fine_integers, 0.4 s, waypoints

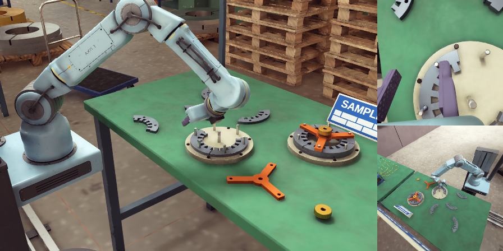R 424 -319 92, 11 73 -68, 99 -15 0, 54. Base. Camera -343 -1116 636, 59 66 -46, 74 -68 -2
42428,-31887,9193,-18787,-16170,-8287,5363,0,0,0

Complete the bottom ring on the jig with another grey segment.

44023,-29175,9208,-14204,-19380,-6305,5363,9,2,1
